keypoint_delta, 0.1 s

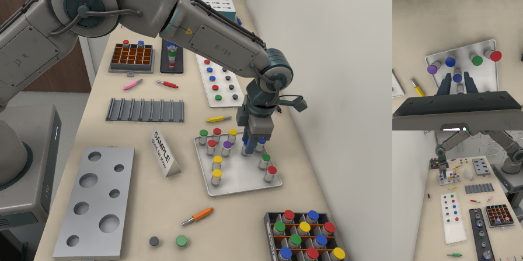R 174 537 478, 0 100 1, 5 1 -100, 30. Camera 587, 5 72 69, 100 -7 0

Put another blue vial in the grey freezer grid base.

R500500500501500487499500513
